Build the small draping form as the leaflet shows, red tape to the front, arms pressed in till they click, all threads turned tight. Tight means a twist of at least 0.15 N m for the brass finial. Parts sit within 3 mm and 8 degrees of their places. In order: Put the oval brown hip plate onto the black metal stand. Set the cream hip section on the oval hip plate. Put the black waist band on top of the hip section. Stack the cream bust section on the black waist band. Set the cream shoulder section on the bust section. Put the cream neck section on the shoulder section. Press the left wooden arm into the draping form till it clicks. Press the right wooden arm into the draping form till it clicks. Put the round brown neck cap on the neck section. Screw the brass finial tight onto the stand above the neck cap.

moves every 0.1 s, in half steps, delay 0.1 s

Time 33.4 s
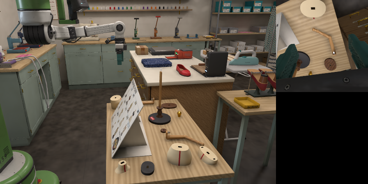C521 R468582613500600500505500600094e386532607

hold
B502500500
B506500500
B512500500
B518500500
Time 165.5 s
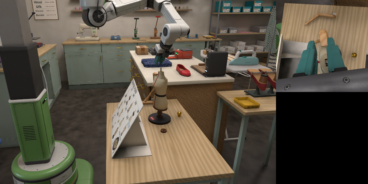C521 R528571566478582553592500539031e519480602

hold
hold
hold
B500501500
B500508500
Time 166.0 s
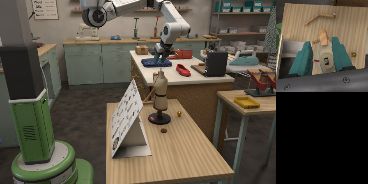C521 R528571566478582553592500539037e519480602

B500521500
B501533500
B501539500
B501537500
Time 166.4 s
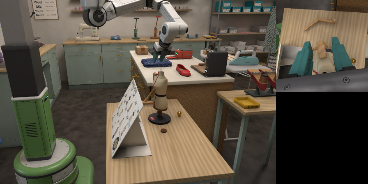C521 R527571579478582553592500539037e518480615

B500527500
B500513500
hold
hold
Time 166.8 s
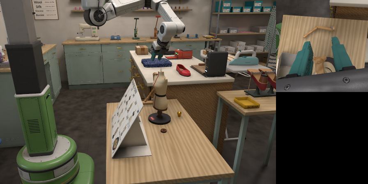C521 R526571585478582553592500539037e517480622

hold
hold
hold
hold
Re500518512
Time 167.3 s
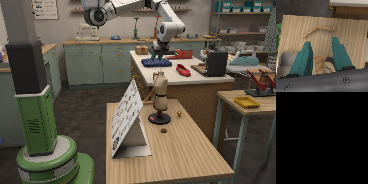C521 R526571586478582553592500539037e517480622

Re500544523
Re499558529
Re499560524
Re498562523
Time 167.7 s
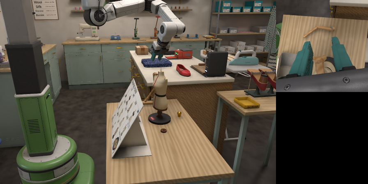C521 R526571586478582553592500539037e517490627

Re497556518
hold
hold
R498502501500498500500
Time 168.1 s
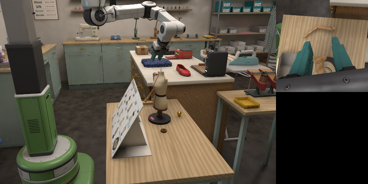C521 R526571586478582553592500539037e516497630

R493520507496490498500e493504511
R485542517490480495504e482504528
R477566528486468492500e468522551
R472582534484460489507e456544565
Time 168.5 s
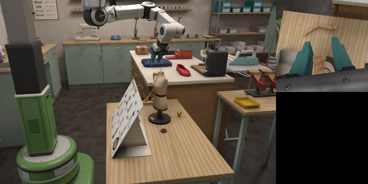C521 R523579589474586544586500552037e512499636

R468590536483458487500
R470590535484456486509
R471590537483456485500
R471590537485456483503e423556565
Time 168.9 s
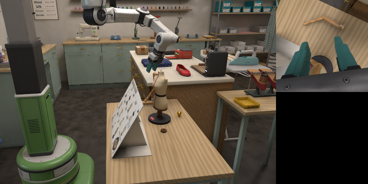C521 R517596596471592527568500574046e499513651

R472590539488456481500e422552556
R474588537490456480503e417554549
R474588537490456480500e411552546
R475590539492456479503
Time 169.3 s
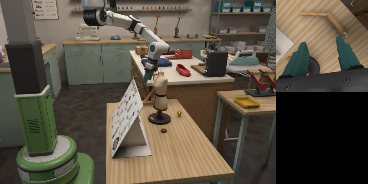C521 R512616604478597510540500592052e481524662

R478588540495458480500
R478584540496458479500
R478578537497462480500
R482566532498466482503
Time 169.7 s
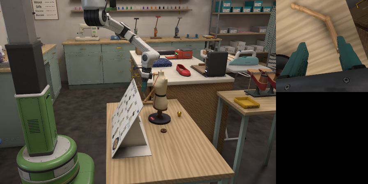C521 R506637614493600500506500600055e462536666

R487548525500474488500e452528502
R492532517502484492500e474516500
R496518509501492494500
hold
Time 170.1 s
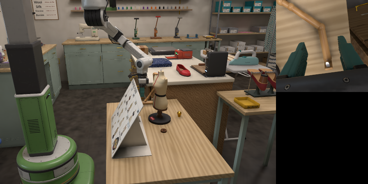C521 R504645617500600500493500600058e455541666

hold
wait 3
R498498501
hold
R500498500
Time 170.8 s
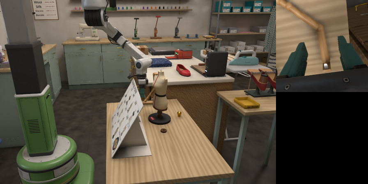C521 R504644618500600500492500600058e454541667

hold
hold
R512522500500500500489
R521546499500500500480
R525562499
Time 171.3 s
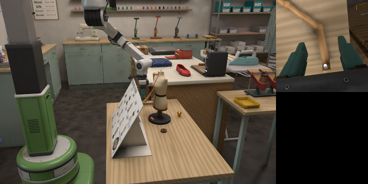C521 R507651617500600500492500600058e456544665

R523564500500500500479
R516554499
R506536499
R502518499
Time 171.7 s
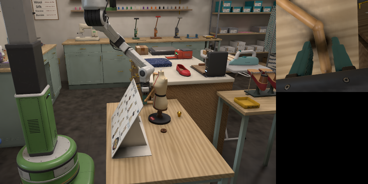C521 R510661617500600500492500600037e459552660

hold
R500500500
R500498500500500500463
hold
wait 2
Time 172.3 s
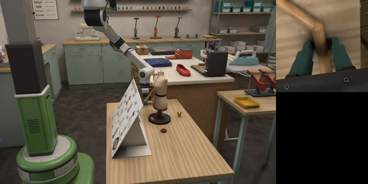C521 R510661617500600500492500600027e460552659

hold
hold
hold
hold
R493482497500504500500
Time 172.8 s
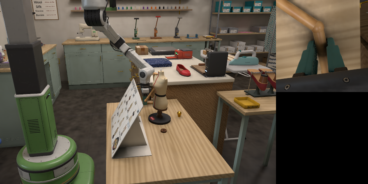C521 R510661617500600500492500600022e460552659

R484466493500510500500e499472517
R460470485500522500500e494468520
R437484475500532500500
R435494475500536500500
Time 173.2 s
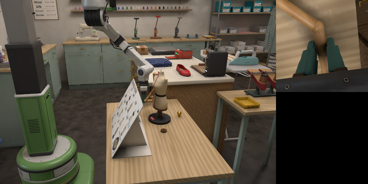C521 R502656614500600500507500600022e458547663

R443498477500532500500
R456502483500524500500
R469502489499516503500
R484500493499508503500
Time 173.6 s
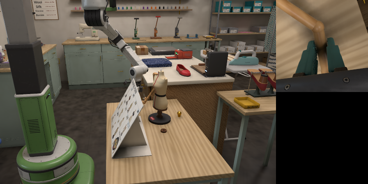C521 R492656611500600500526500597022e456545664

hold
hold
hold
R500510500
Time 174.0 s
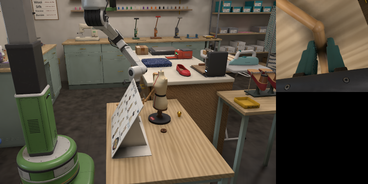C521 R492656610499600500527500596022e456545664

R500522500
R500526500
R500522500
R500512500
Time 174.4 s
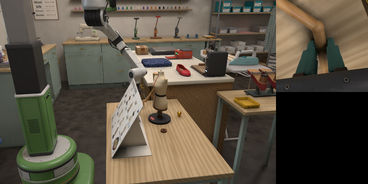C521 R492661610499600500527500596022e457548662

R500504500502500499515
hold
hold
hold
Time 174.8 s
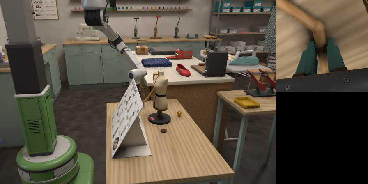C521 R492662610500600501527500596033e457549662

R499500498
hold
hold
hold
R500472500
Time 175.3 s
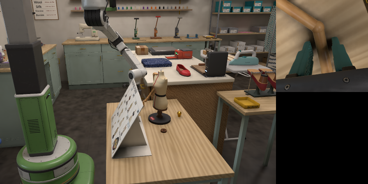C521 R492661610500600501527499596037e457549662

R503446501500500504508
R513432499505498523500
R527434495512498542516
R536446489515498554500e626482457
